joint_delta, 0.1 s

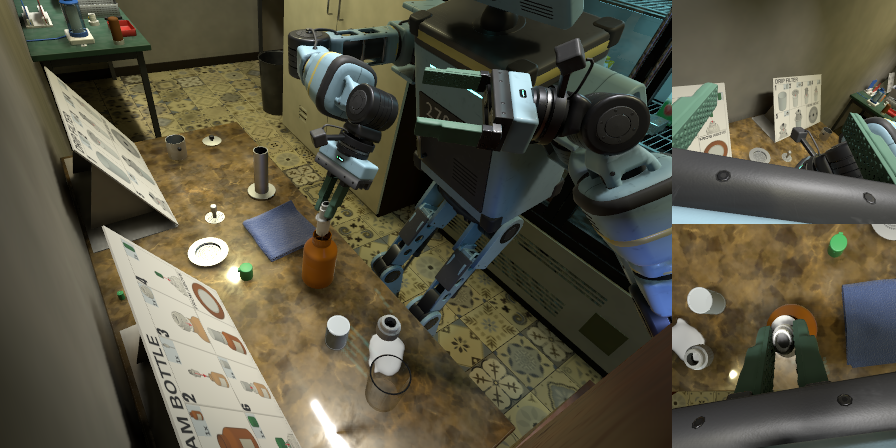R joints 107 3 -86 95 -116 88 76, 480 92 1032, 41 11 -90, 27 -96 0, 17. L joints 57 65 2 137 -100 51 28, 434 240 1319, 76 -65 -7, -64 -76 14, 110. Torso joints 468. Base. Camera 777 592 1524, -40 -62 -67, -88 46 11

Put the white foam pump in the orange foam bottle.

R484501486501482487505497
